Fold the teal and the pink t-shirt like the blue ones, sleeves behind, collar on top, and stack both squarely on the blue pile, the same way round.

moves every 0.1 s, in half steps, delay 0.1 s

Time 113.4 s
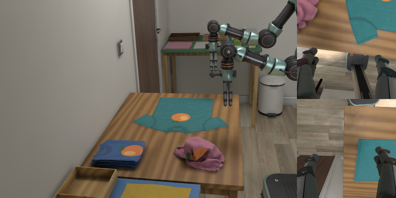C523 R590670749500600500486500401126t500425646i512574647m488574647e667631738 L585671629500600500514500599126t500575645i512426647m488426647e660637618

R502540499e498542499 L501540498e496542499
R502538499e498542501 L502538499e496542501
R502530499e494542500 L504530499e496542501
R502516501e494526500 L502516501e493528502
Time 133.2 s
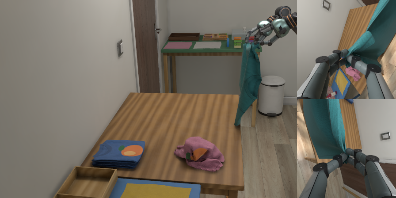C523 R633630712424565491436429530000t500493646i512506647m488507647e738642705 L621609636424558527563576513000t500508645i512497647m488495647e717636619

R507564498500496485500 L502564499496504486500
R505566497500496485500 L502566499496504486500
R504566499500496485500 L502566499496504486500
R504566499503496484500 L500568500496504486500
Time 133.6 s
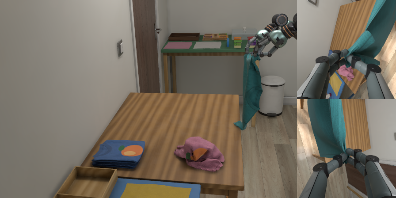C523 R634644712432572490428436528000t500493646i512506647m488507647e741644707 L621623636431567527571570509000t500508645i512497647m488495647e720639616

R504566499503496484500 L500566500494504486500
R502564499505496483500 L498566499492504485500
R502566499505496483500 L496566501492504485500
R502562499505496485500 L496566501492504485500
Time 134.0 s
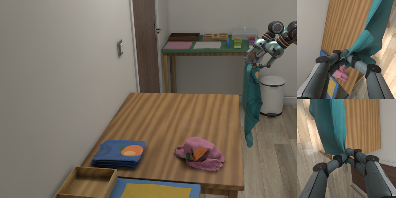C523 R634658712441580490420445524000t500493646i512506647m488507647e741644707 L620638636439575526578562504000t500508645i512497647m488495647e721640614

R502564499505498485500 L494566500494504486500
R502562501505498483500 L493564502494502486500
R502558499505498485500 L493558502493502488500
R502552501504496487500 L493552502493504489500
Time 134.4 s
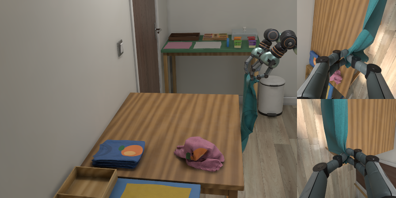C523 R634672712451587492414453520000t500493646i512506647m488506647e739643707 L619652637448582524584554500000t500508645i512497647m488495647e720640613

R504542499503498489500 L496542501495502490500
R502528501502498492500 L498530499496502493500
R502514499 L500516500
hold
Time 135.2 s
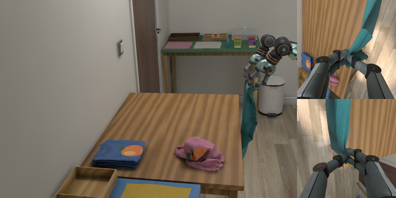C523 R635679711456590493411458518000t500493646i512506647m488506647e738643708 L618659637453585522587549496000t500508645i512497647m488495647e719639613

B505500500
B512500500
B521500500
B529500500
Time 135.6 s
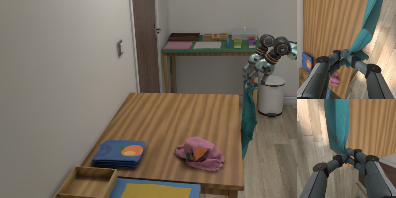C523 R631679712456590493411458518000t500493646i512506647m488506647e734642708 L614659637452585522587550496000t500508645i512497647m488495647e714639613

B536500500
B542500500
B549500500
B553500500
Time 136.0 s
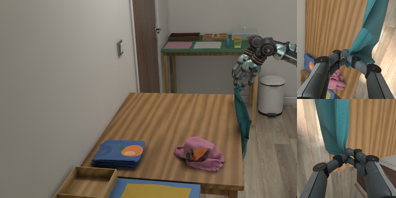C523 R613679715456590493411458518000t500493646i512506647m488506647e717642711 L596659640453585522587549496000t500508645i512497647m488495647e697639616

B557500500
B560500500
B564500500
B565500500
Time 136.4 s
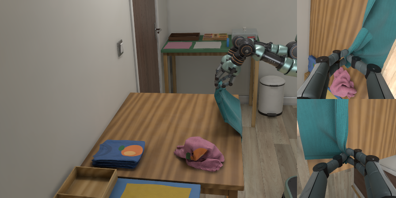C523 R592679717456590493411458518000t500493646i512506647m488506647e699642713 L575659643452585522587549496000t500508645i512497647m488495647e680639618

B564500500
B564500500
B561500500
B559500500
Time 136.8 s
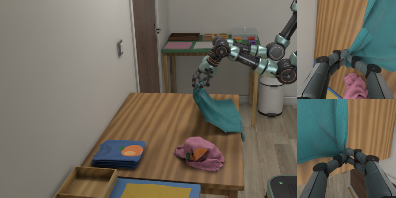C523 R562679722457590493411458518000t500493646i512506647m488506647e666643718 L545660647453585522587549496000t500508645i512497647m488495647e647639623

B555500500
B551500500
B545499500
B538499500
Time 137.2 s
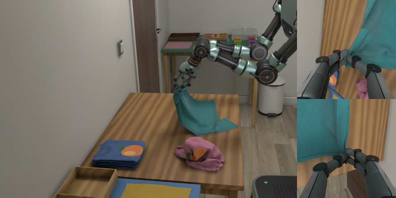C523 R541679724457590493411458518000t500493646i512506647m488506647e645643721 L524660650453585522587549496000t500508645i512497647m488495647e625639626

B531500500
B523500500
B516500500
B507500500
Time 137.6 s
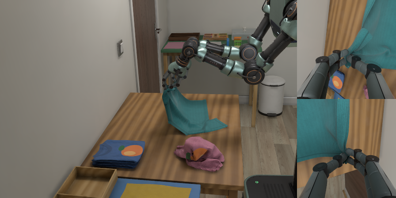C523 R531679726457590493411458518000t500493646i512506647m488506647e635643722 L514660651453585522587549496000t500508645i512497647m488495647e615639627

hold
hold
hold
hold
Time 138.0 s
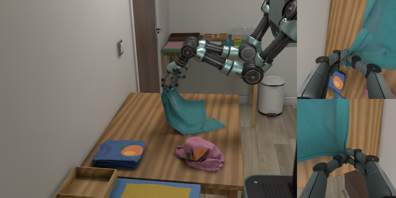C523 R531679726456590493411458518000t500493646i512506647m488506647e634643722 L514659651452585522587549496000t500508645i512497647m488495647e615639627

hold
hold
hold
L504496499
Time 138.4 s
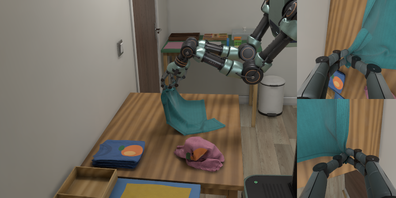C523 R530679726456590493411458518000t500493646i512506647m488506647e634643722 L513660651453585522587549496000t500508645i512497647m488495647e615639627

hold
hold
hold
hold
hold
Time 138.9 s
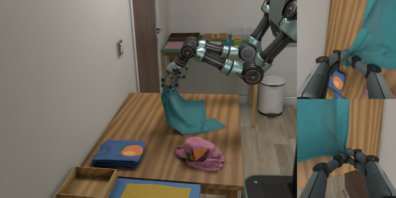C523 R530679726456590493411458518000t500493646i512506647m488506647e634643722 L513659651453585522587549496000t500508645i512497647m488495647e615639627

R498504499 L500504500
R494510500 L496512501
R489518503 L489520501
R484524504501500502500 L487524502498500499500
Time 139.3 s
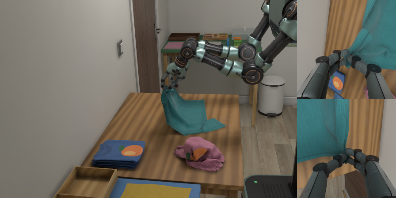C523 R529681726456590493411458518000t500493646i512506647m488506647e633642723 L512661652453585522587549496000t500508645i512497647m488495647e614639627

R482530503 L484530504
R480532502501500502500 L484534504498500499500
R480532504501500504500 L487538502
R482532503 L487536502498500499500
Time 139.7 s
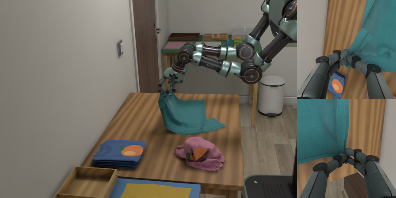C523 R525688727455589494412457518000t500493646i512506647m488506647e630640724 L509668652453586521587549496000t500508645i512497647m488495647e612637627

R482534503 L489538503
R480532502501500502500 L489536503
R482534503 L491540502499500498500
R484532504501502504500 L491538502
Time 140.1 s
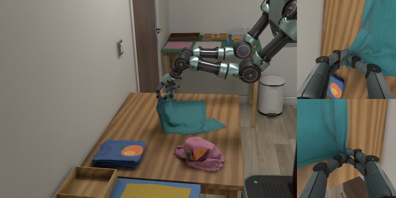C523 R520695727454588494412455518000t500493646i512506647m488506647e627638725 L506677653454586520588548495000t500508645i512497647m488495647e610636626

R484534504501502504500 L493540502
R484530504 L495538503498500499500
R486528504503500503500 L498536501
R491526503 L498532501
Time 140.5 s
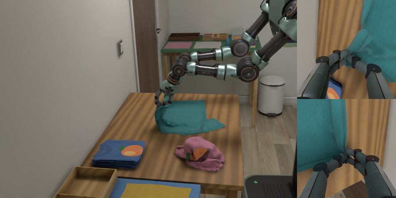C523 R516702728452587495413453518000t500493646i512506647m488506647e622635727 L504685653455587519588547495000t500508645i512497647m488495647e608634626

R494520500 L498524499
R496512501 L500516500
R500506500 L502508499
R502500501
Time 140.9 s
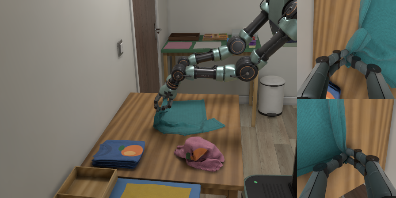C523 R514707729451587496414453518000t500493646i512506647m488506647e620632727 L503691653455587519588547495000t500508645i512497647m488495647e608634626

hold
hold
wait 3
R506496500 L506498500 B501500500
R511496499 L511498499 B503500500
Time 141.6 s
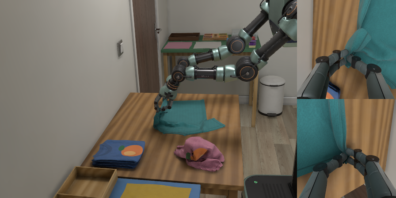C523 R514707729451587496414452518000t500493646i512506647m488506647e620632727 L503691653455587519588547495000t500508645i512497647m488495647e608634626

R517498499 L515498500 B506500500
R520498498 L519496499 B509501500
R523500499 L523500499 B511501501
R526498497 L526500497 B513501501
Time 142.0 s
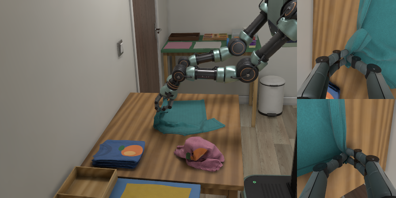C523 R515707729451587496414452518000t500493646i512506647m488506647e621636727 L504691653455587519588547495000t500508645i512497647m488495647e608637626

R530498497 L530498499 B514500501
R536498498 L534496500 B516501500
R536498498 L535498500 B516501500
R534498498 L534498498 B516501501
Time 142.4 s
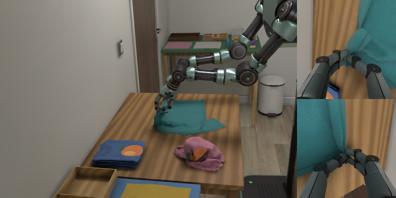C523 R515707729451587496414452517000t500493646i512506647m488506647e622641726 L503691653455587519588547495000t500508645i512497647m488495647e608641627

R532498497 L532498497 B516501501
R534498498 L532498497498502499500 B516501501
R530498499 L530498499 B514501500
R530498499 L530498499 B513500500
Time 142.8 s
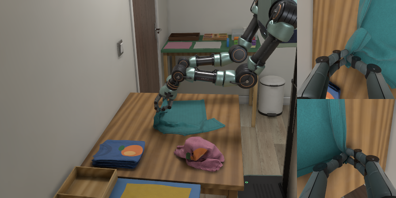C523 R514707728451587496414452517000t500493646i512506647m488506647e622645725 L503691653455588518588546494000t500508645i512497647m488495647e608644628

R525498499 L525496499 B511500500
R521498498 L521498500 B509500501
R515496498 L515498498 B507501501
R511496499 L511498497 B504501500
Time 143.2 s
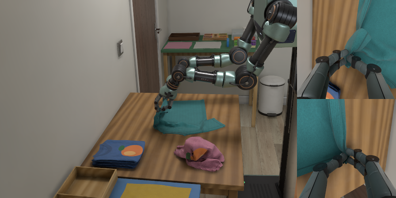C523 R514707729451587495414452517000t500493646i512506647m488506647e622647724 L503691653455588518588546494000t500508645i512497647m488495647e608646629

R506498500
R504498499
hold
hold
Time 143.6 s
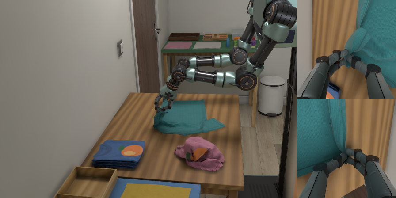C523 R515707728451587496414452517000t500493646i512506647m488506647e623648724 L504691653455588518588546494000t500508645i512497647m488495647e608646629

L500498500
hold
hold
hold
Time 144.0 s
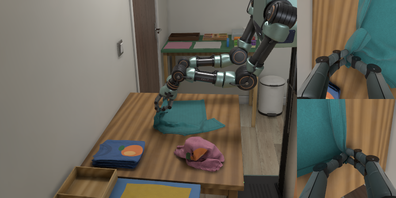C523 R515707728451587496414453517000t500493646i512506647m488506647e623647724 L503691653455588518588546494000t500508645i512497647m488495647e608646629

R502498499501500498500 L509498498501500498500
R504498499501500496500 L515500498502500494500
R504496499500498492500 L522504496501498490500
R504498499501498490500 L526506495502498486500
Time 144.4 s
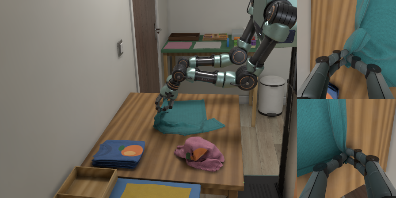C523 R515707728453588496413454517000t500493646i512506647m488506647e622647724 L505691653458589519590544494000t500508645i512497647m488495647e608646629

R504498501502498488500 L531510495503498484500
R504500499502498488500 L533510495503498484500
R504498499502498488500 L535512496503498484500
R507500498502498488500 L533512495503500482500
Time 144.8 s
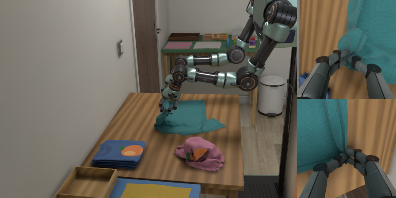C523 R516707728462592496408463515000t500493646i512506647m488506647e618645725 L512694652469593520594533497000t500508645i512497647m488495647e609647628

R504500499502498488500 L531516495501500482500
R504502499502498486500 L531518495497498482500
R504502499503496484500 L531520495496498484500
R505502497501496484500 L530520497496498484500
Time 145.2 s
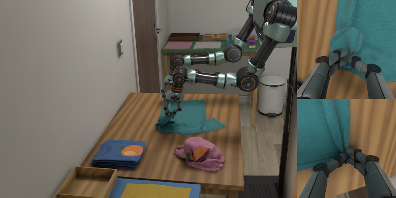C523 R517708728471596497405472513000t500493646i512506647m488506647e613643725 L519698651480596519598521498000t500508645i512497647m488495647e609647627

R507504498500498485500 L530522497496498484500
R507504498500498485500 L528524496496498484500
R506506500500498485500 L528526496496498484500
R504504499501498484500 L526526495496498484500
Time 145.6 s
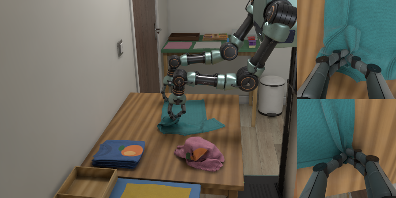C523 R518709728481598497402482511000t500493646i512506647m488506647e607639726 L525704650491598517600509499000t500508645i512497647m488495647e609647627

R506506500500500485500 L525524495498498485500
R506504500502500488500 L520522496498498487500
R506504500501500490500 L518518497499498489500
R505500497500500492500 L513512498500498492500
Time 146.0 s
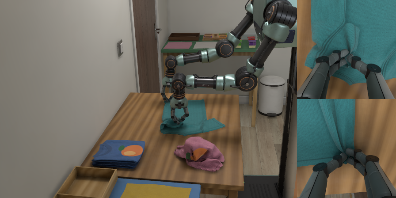C523 R519711728491600498401491510000t500493646i512506647m488506647e602635726 L529709650500599516600500500000t500508645i512497647m488495647e607646626

L509506498
R504498499
hold
hold
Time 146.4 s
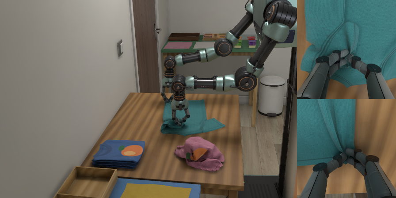C523 R519711728493600498401493511000t500493646i512506647m488506647e601634726 L530710650502599516600498501000t500508645i512497647m488495647e607646626

L500498500
R500498500 L496498499
R498498499 L495500496498500501500
R498498499499500498500 L493500496
R498500499 L492500498
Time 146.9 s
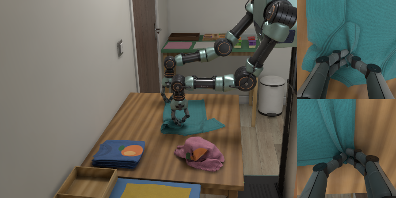C523 R519711728493600498401493511000t500493646i512506647m488506647e600633727 L529710649502599515600498501000t500508645i512497647m488495647e606646626

R498498501 L492498498498500499500
R498498499 L493500496
hold
hold
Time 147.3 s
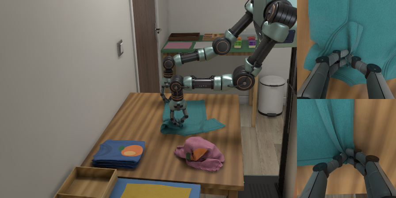C523 R518711728494600497401494511000t500493646i512506647m488506647e598632727 L527710649502599514600498501000t500508645i512497647m488495647e604645626

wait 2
Rt500523487i500482491m500482491 Lt500478488i500518491m500517491
Rt500511492i500493495m500493495 Lt500489493i500506495m500506495
Rt500490498i500511499m500511499 Lt500509499i500487499m500488499
Rt500477500i500518500m500518500 Lt500522500i500481499m500479500
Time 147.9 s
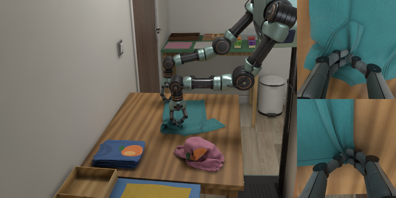C523 R518711728494600497401494511000t500493645i512507646m488507646e599632727 L527710649502599514600498501000t500508645i512496646m488494646e604645626

Rt500475501i500523501m500522501 Lt500525502i500473501m500475501
Ri500518501m500518501 Lt500517501i500480501m500482501
Rt500493500i500510500m500510500 Li500489500m500491500
Rt500499500m500504500 Lt500501500i500497500
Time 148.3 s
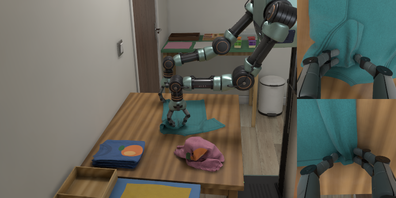C523 R518711728494600497401494511043t500469645i512528647m488528647e599632727 L527710649502599514600498501042t500531646i512471647m488471647e604645626

Ri500501500
hold
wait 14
R502488501 L502488501
R504476501 L502478499
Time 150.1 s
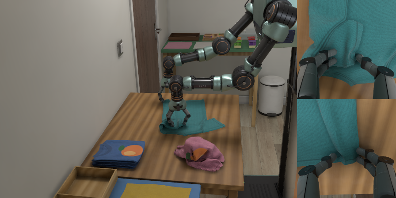C523 R518711728494600497401494511045t500469645i512530647m488530647e599632727 L527710649502599514600498501044t500531646i512470646m488470646e604645626

R506466500 L503466497
R509460498 L506458495
R511456499501500498500 L508452494
R516454501499500496500 L514450489
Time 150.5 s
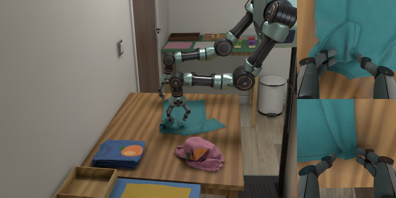C523 R519703728494600497401494511045t500469645i512530647m488530647e602634726 L527702648502599514600498501044t500531646i512470646m488470646e605645626

R527456502499498496500 L523454486500498500500
R535460502499498496500 L532460483
R541468502 L539466481500496500500
R543472503501500496500 L541470481
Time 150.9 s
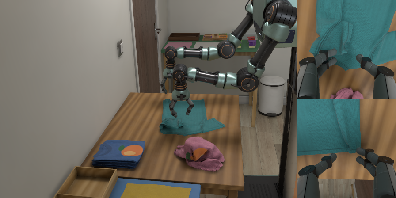C523 R525695728497600497401497510045t500469645i512530647m488530647e607638725 L533694645501599514600498502044t500531646i512470646m488470646e611648625

R543480503 L541476481
R539484501499500496500 L539482482499498498500
R533490502 L531488486
R525492501 L524492489
